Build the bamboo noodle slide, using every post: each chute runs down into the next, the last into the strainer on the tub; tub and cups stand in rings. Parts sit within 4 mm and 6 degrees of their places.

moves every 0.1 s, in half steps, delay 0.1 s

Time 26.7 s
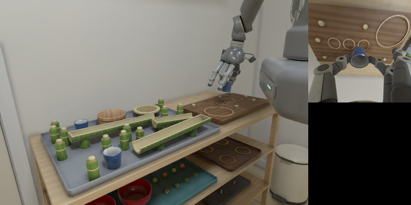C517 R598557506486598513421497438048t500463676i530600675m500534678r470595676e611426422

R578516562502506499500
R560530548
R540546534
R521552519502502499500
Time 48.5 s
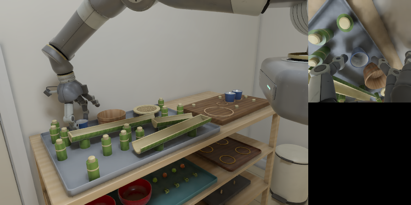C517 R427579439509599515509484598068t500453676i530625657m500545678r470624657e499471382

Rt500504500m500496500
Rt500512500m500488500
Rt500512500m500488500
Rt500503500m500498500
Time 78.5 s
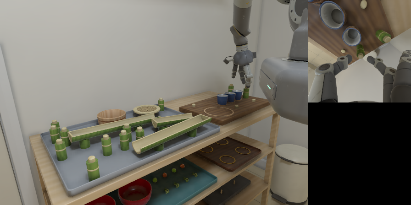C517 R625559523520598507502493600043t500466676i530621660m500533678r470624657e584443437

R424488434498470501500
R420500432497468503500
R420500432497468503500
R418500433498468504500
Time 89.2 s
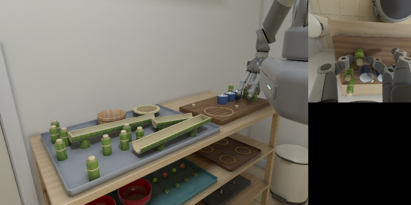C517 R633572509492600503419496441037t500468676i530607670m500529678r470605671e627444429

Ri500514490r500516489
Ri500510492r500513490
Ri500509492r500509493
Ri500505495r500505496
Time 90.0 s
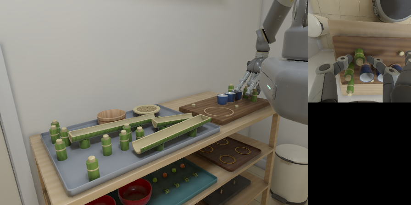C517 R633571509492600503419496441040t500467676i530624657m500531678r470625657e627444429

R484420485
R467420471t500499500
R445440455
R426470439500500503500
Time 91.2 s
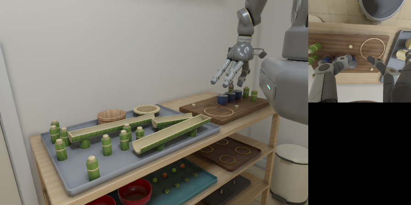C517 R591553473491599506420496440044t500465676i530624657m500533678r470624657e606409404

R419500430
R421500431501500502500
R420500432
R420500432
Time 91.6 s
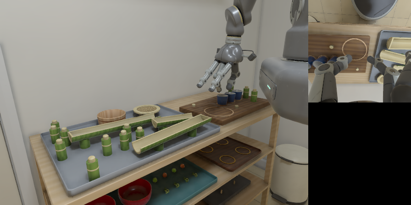C517 R573553457490599507419496441044t500465676i530624657m500533678r470624657e597404397

R420500432500500503500
R420500432
R420500432500498503500
R420500432
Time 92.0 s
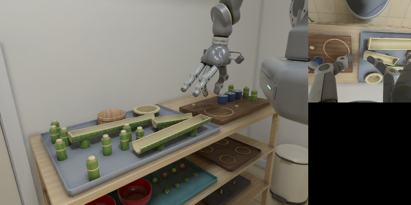C517 R555553442489599508420495441044t500465676i530624657m500533678r470624657e588400391

R419500430501500502500
R420500432503500503500
R420500432
R420500432500500503500
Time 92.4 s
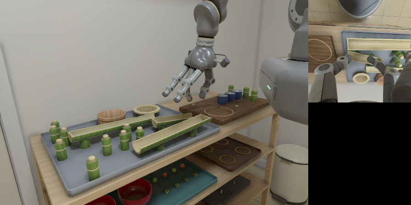C517 R537552427488599509420496441044t500465676i530624657m500533678r470624657e579398384

R421500433
R423500432
R425500435501498502500
R425500438503500503500
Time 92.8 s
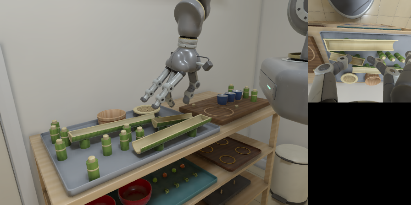C517 R520552412487599510420496441044t500465676i530624657m500533678r470624657e569398378

R425500438
R424500436500500503500
R422500435500498503500
R423502432
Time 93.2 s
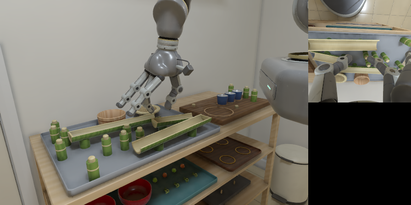C517 R505552400486598511419495441044t500465676i530624657m500533678r470624657e562399373

R419500430501500502500
R419500430503500503500
R420500432
R420500432e458516479
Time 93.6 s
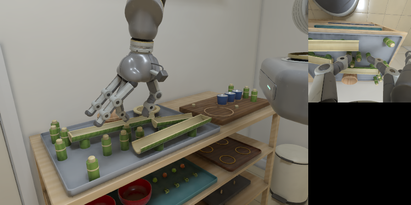C517 R485553382485598512419495441044t500465676i530624657m500533678r470624657e549402365

R420500432501500502500e458518479
R421502433
R428518435500498503500
R437538446
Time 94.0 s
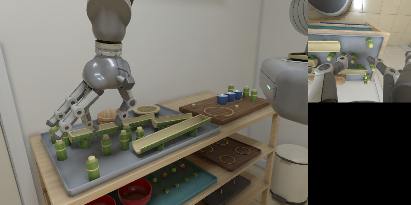C517 R467554367484598513420495441044t500465676i530624657m500533678r470624657e538408360

R457552466500500503500
R480554483
R496538495
R500514500501498502500
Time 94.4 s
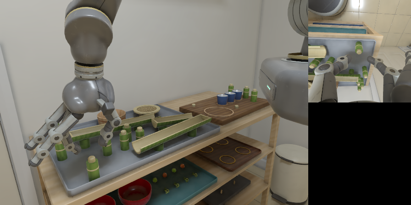C517 R461565362484598513419495441044t500465676i530624657m500533678r470624657e527415356

R501502502
hold
hold
hold
hold
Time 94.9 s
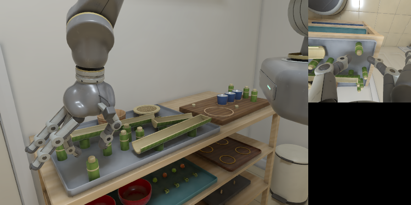C517 R461565362483598513420495440044t500465676i530624657m500533678r470624657e527415355

R498500501
hold
hold
R500502500
R500522500
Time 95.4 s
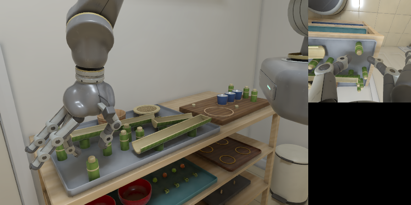C517 R461565363484598513420495440044t500465676i530624657m500533678r470624657e527415356

R500544500
R500554500
R500548500
R500526500
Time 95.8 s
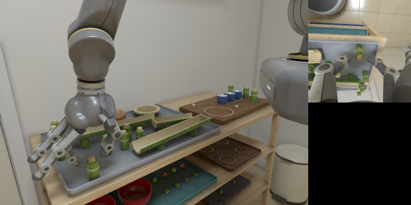C517 R461573362484598513420495440044t500465676i530624657m500533678r470624657e522420354

R500508500
hold
R503500500t500504500m500496500
Rt500512500m500488500
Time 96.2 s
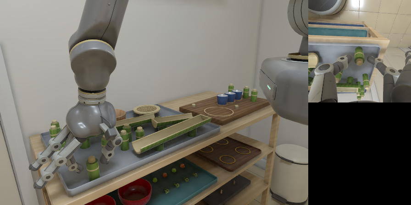C517 R461577363484598513420495440043t500465676i530624657m500533678r470624657e519422353

Rt500508500m500492500
Rt500504499i500499501m500495499r500499500
Rt500501500i500501500m500499500r500500499
Rt500504499i500499501m500493498r500499500
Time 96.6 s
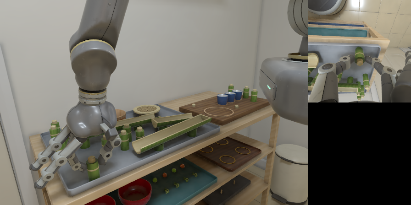C517 R461577363483598513420495440028t500473676i530624657m500524678r470623658e519422353

Rt500509498i500494505m500487496r500495504
Rt500512496i500493506m500483494r500494505
Ri500492506r500492506
Ri500492506m500483494r500492506
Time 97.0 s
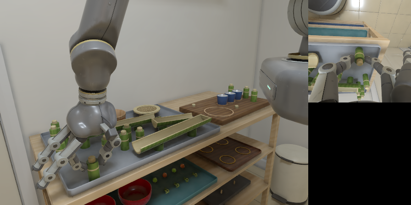C517 R461577363483598513420495440024t500475675i530619661m500523677r470619661e519422353

Ri500492506r500492505
Ri500492505r500492505
Ri500492505r500492505
R500494500i500492505r500494504
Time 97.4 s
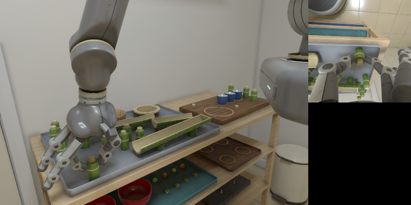C517 R461577363484598513420495440024t500475675i530609669m500523677r470609668e519422353

R501468502i500492505r500494504
R504440505i500492504r500494504
R514418517i500493503r500493504
R526412533i500494502r500493504
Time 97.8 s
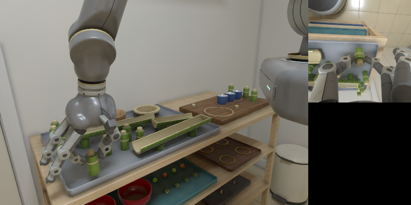C517 R462568363483598514420495440024t500475675i530599674m500523677r470601673e528414356

R541424554
R556448571
R565472581
R568490584500502500500
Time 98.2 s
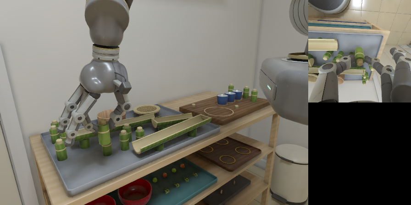C517 R472553376483598514420494440024t500475675i530594676m500523677r470596676e543405364

R569498586
R569500586
R569500586
R568500584
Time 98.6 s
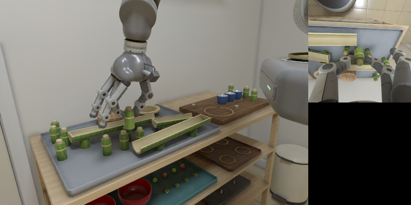C517 R487552395482598514420494441024t500475675i530594676m500523677r470595676e553402372

R568500584
R569500586
R569500586
R568500584
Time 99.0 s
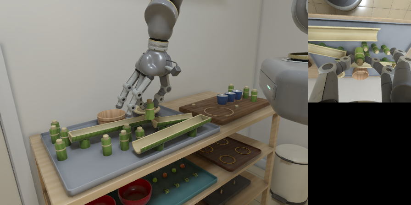C517 R502552414483598514420494441024t500475675i530594676m500523677r470595676e562401381

R568500584
R569498586
R569498586
R569500586
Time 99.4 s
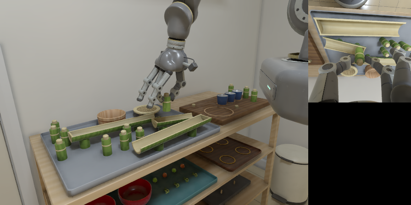C517 R518552433483598513420494441024t500475675i530594676m500523677r470595676e573402391

R568500584
R568500584
R569500586
R569500586
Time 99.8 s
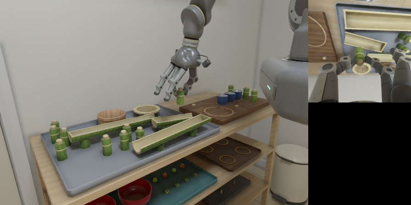C517 R533552452483598513420494441024t500475675i530594676m500523677r470595676e585405400

R569500583
R568500584
R568500584
R569500586
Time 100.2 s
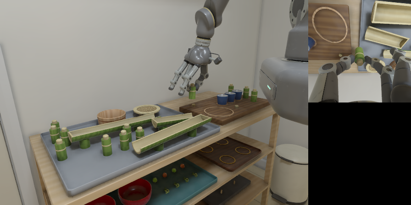C517 R546552469483598513420494441024t500475675i530594676m500523677r470595676e593409406

R568500584
R568500584
R568500584
R568498584
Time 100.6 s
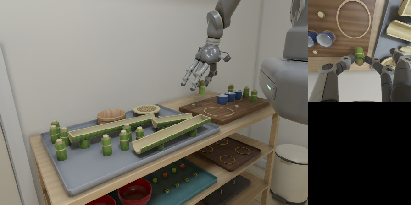C517 R563553490483598513420494441024t500475675i530594676m500523677r470595676e605418416

R568498584
R568500584
R568502584
R568504584
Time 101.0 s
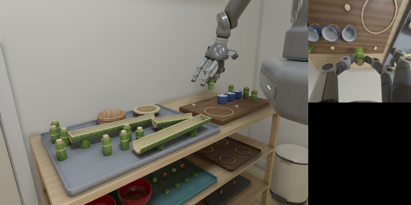C517 R578552509483598513420494441024t500475675i530594676m500523677r470595676e612428423

R564514580
R557524572
R544536557
R531546539
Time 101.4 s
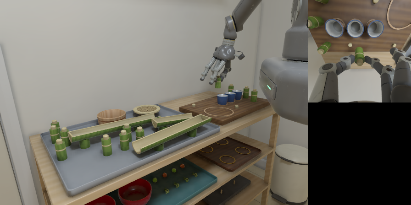C517 R592556526482598513420493441024t500475675i530594676m500523677r470595676e616442432

R516550521
R507546508
R501528502
hold
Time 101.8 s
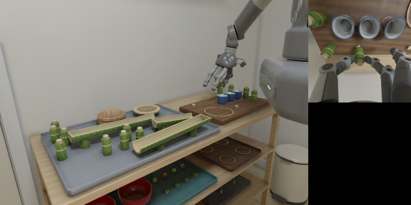C517 R595566530483598513420494441024t500475675i530594676m500523677r470595676e617449435

R499498498502500499500
R500498500
R500500500
R500504500
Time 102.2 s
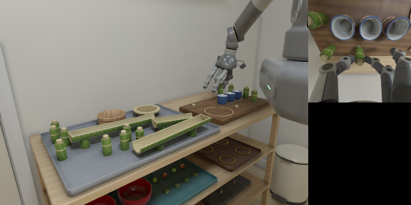C517 R595567530483598514420495441024t500475675i530594676m500523677r470595676e617449436

R500508500
R500508500
R500508500
R500508500
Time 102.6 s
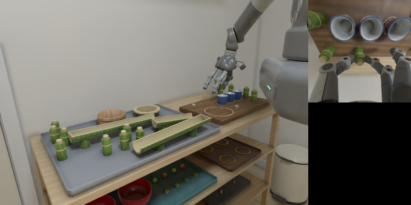C517 R595568530483598514420495441024t500475675i530594676m500523677r470595676e617450436

R500508500
R500508500
R500508500
R500508500
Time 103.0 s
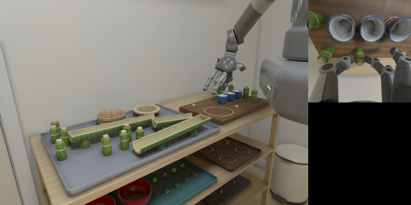C517 R595571530483598514420495441024t500475675i530594676m500523677r470595676e617452437

R500508500
hold
hold
hold
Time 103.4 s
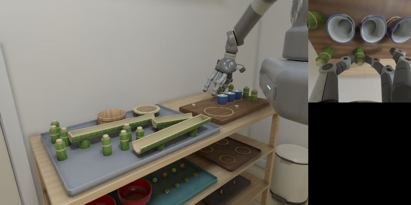C517 R595572530483598514419495441024t500475675i530594676m500523677r470595676e617452437

hold
hold
R500502497
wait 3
Rt500505499m500491498
Rt500499500m500499500
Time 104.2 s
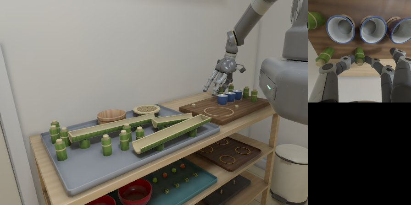C517 R595572530483598514419495441025t500474675i530594676m500523678r470595676e617452437

Rt500498500m500501500
Rt500497500m500503500
Rt500497500m500504500
Rt500495500i500509496m500506500r500508496
Ri500519490r500517491
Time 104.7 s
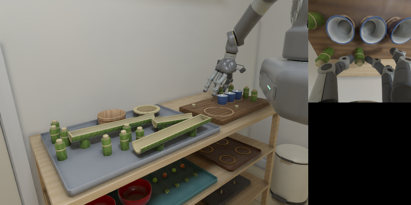C517 R595572530483598514419495441033t500471676i530596675m500528678r470597676e617452437

Ri500518490r500520487
Rt500498500i500515490r500518487
Ri500512491m500501500r500512491
Ri500510492r500508493
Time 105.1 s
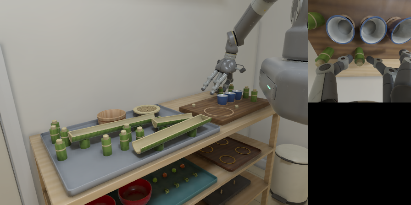C517 R595572530483598514419495441039t500467676i530618662m500530678r470620661e617452437

Rr500504496
hold
Ri500502499r500505496
Rr500505496
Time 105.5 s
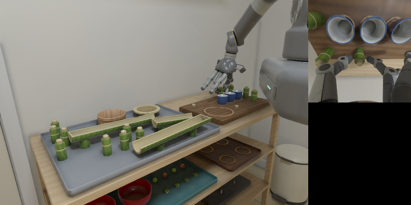C517 R595572530483598514419495441040t500467676i530624657m500531678r470620661e617452437

R500484500
R500454500r500503497
R489428491t500498500m500502500
R472414480
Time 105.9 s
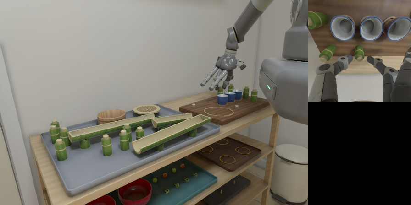C517 R595563529483598514419495441041t500467676i530625657m500531678r470624657e616446434

R447428464
R426460451
R413486443
R409496438
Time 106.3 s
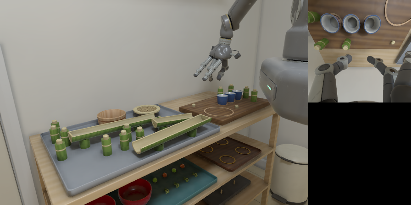C517 R580553519483598515419495441044t500465676i530625657m500533678r470625657e610433428

R409498438
R409500438
R411500440
R411500440
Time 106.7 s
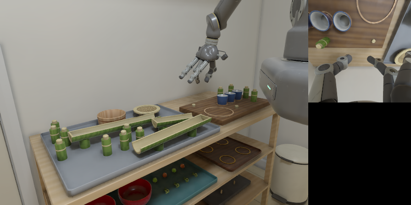C517 R559553506483598514419495441044t500465676i530625657m500533678r470625657e600425423

R409500438
R409500438
R409498438
R409498438
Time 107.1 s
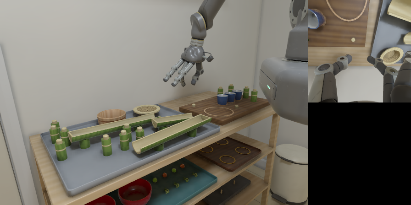C517 R539553492483598514419495441044t500465676i530625657m500533678r470625657e589419419

R411500440
R411500440
R409500438
R409500438
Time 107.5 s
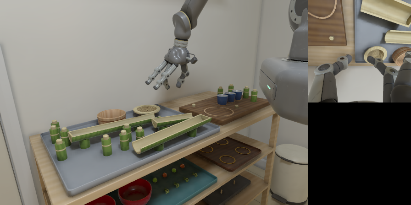C517 R519553478483598514419495441044t500465676i530625657m500533678r470625657e577416414

R411498440
R409500438
R409500438
R411500440
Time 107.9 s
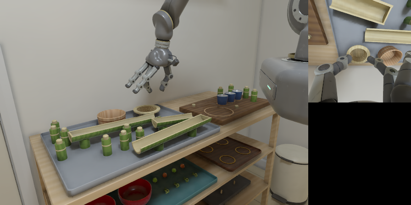C517 R499553465483598514419495441044t500465676i530625657m500533678r470625657e564415409

R411500440
R411500440
R409500438
R409500438
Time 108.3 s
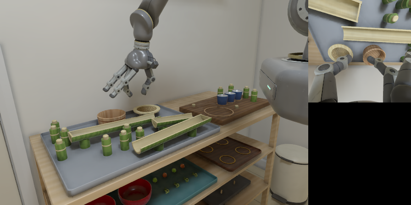C517 R479553451484598514419495441044t500465676i530625657m500533678r470625657e551417403

R411498440
R411498440
R411500440
R409500438
